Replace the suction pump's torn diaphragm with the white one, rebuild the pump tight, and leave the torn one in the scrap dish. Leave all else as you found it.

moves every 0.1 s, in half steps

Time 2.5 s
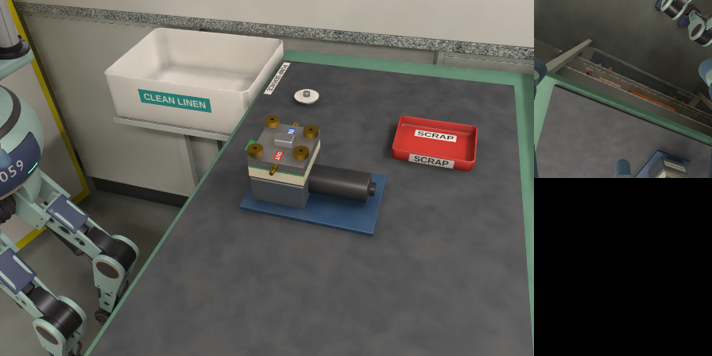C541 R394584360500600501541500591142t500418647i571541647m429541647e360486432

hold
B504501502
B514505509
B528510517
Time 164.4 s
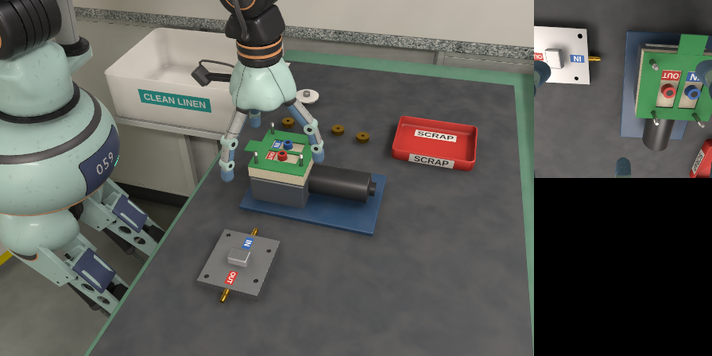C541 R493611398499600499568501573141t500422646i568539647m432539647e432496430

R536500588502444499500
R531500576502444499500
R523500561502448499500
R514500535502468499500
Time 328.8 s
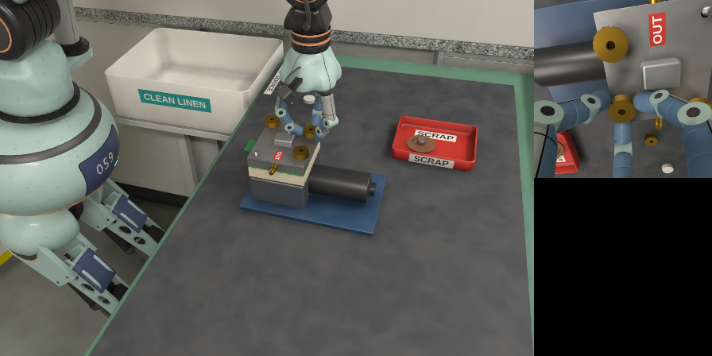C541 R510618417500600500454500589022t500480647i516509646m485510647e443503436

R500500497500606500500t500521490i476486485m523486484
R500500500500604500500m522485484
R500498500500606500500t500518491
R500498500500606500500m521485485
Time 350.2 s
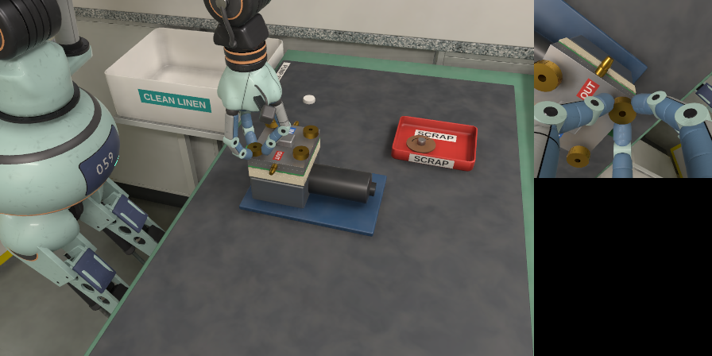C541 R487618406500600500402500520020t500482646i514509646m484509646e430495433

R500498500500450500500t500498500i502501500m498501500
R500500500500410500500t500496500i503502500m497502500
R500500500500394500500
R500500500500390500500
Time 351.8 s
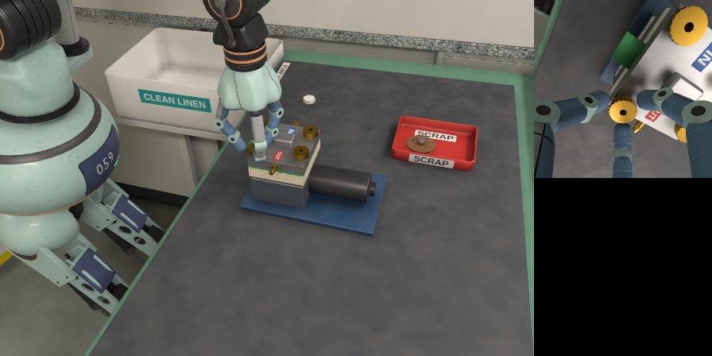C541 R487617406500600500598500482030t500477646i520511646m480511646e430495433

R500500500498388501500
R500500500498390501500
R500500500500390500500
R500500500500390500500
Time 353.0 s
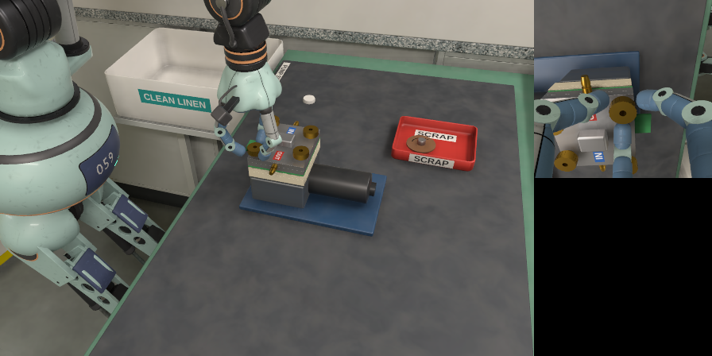C541 R487617406500600500432499574030t500477646i520511646m480511646e430495433

R500500500500436500500
R500500500500478500500
hold
hold
Rt500504500i496498500m504498500
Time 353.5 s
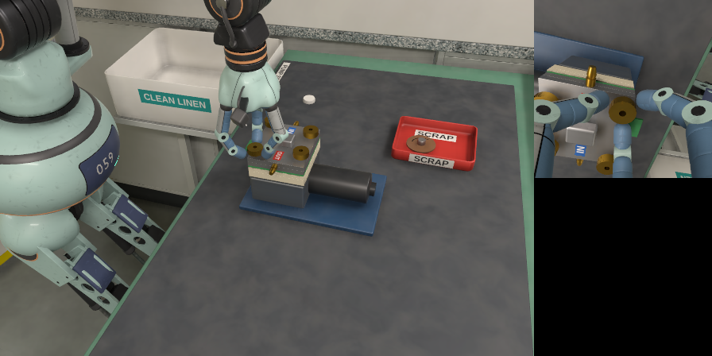C541 R487617406500600500420499559030t500477646i520511646m480511646e430495433

R500500500500502500500
R500500500500504500500i496498500
R500500500500512500500t500504500i496498500m504498500
R500500500500550500500t500502500i496498500m500501500
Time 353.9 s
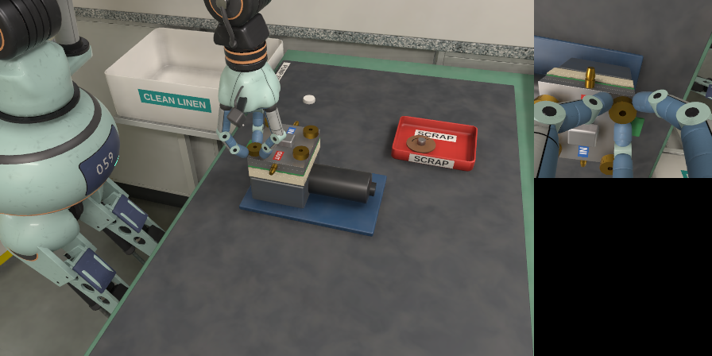C541 R487617406500600500425499567022t500481647i516509647m483510647e430495433

R500500500500588500500t500502499i497498498m504498498
R500500500500606500500t500508496i489494494m511493494
R500500500500610500500t500514493i482490489m518488489
R500500500500612500500t500515492i480490488m519487488
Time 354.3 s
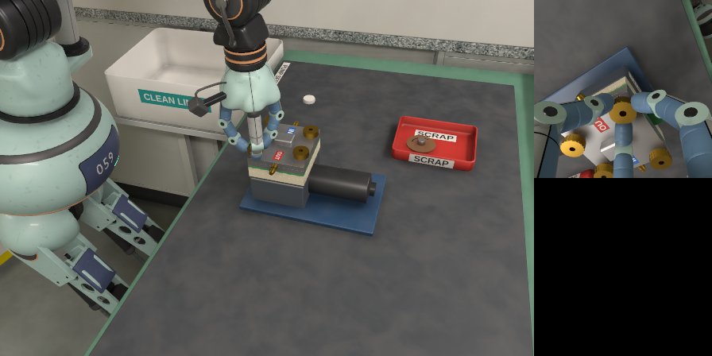C541 R487618406500600500485500599020t500482646i515508646m484510646e430495433

R502500499500610500500t500514493
R502500499500610500500m518488489
R502498499500610500500
R502498499502612499500
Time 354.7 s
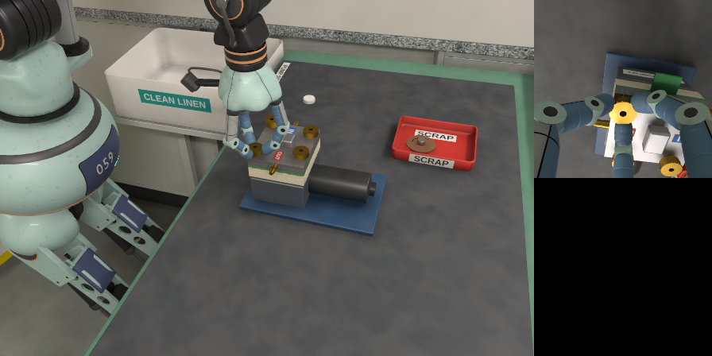C541 R487618406500600500571500571019t500483645i515508646m485509646e430495433

R502500499502610499500
R502498499500610500500
R502498499500610500500
R502500499500610500500
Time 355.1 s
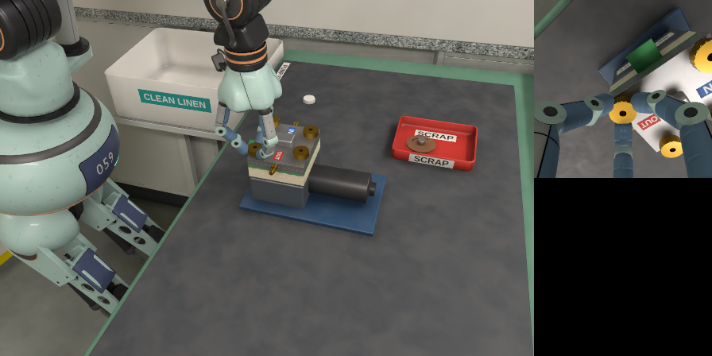C541 R487618406500600500600500495019t500482645i515508646m485509646e430495433

R500498497500612500500
R499498498500610500500
R499500498500610500500
R499498498500610500500
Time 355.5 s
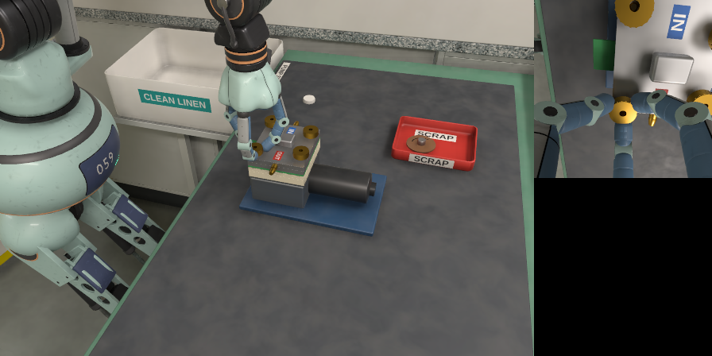C541 R487618406500600500564500423019t500482645i515508646m485509646e430495433

R499498498502612499500
R499500498500610497500
R499498498500608500500
R500498500500610500500i480492489m517488490
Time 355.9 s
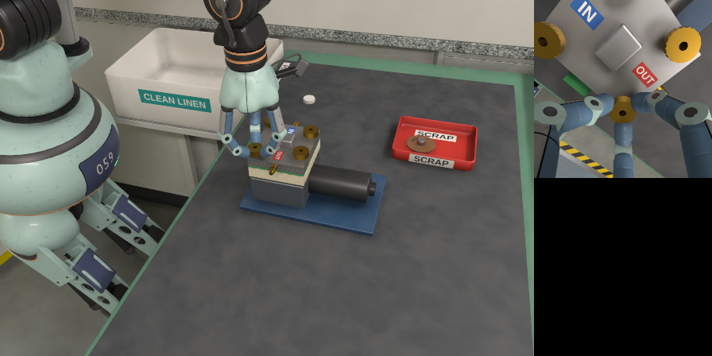C541 R487618406500600500496500400019t500482646i515508646m485509646e430495433

R500500500500610500500
R499498498500610500500
R499500498500610500500
R500500500500612500500
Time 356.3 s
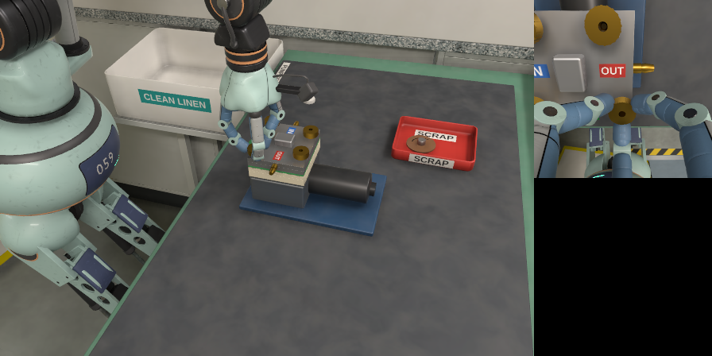C541 R487618406500600500424500435019t500482646i514509646m484508646e430495433

R498498501502612499500
R498500501502610499500
R500500500500602500500i482490489m519489489
R500498500500564500500
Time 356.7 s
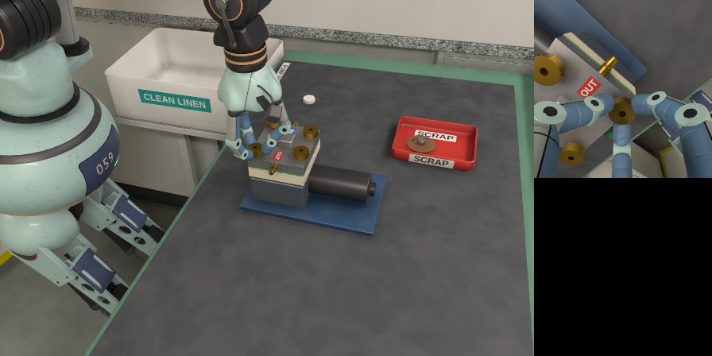C541 R487618406500600500401500517019t500482645i514509646m484508646e430495433

R500498500500522500500
hold
hold
R501500502500498500500t500511495i486492492m515492492
R501500502500488500500t500504499i495497498m505497498
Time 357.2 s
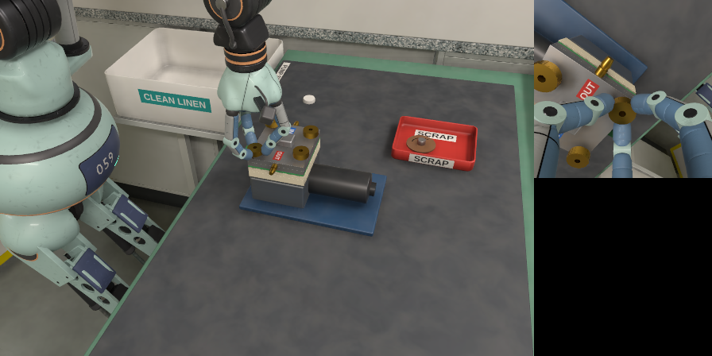C541 R487618406500600500402500520019t500482645i514509646m484508646e430495433

R500498500500450500500t500499500i501500500m499500500
R500500500500412500500t500497500i503501500m497502500
R500500500500394500500
R500500500500390500500t500498500
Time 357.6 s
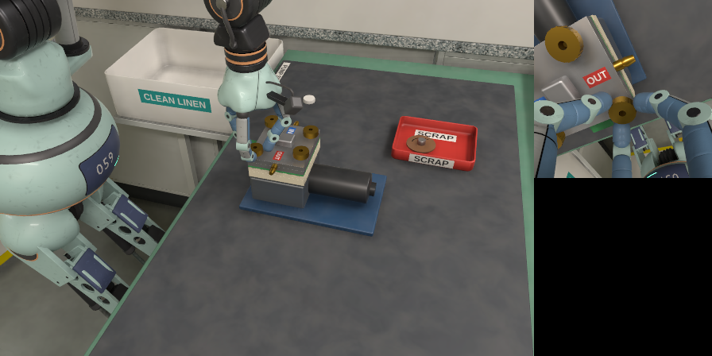C541 R487618406500600500406500465025t500479646i517510646m481510646e430495433

R500500500499390498500
R500500500499390498500i502501500
R500500500498390501500t500499500m499501500
R500500500498388501500i502501501
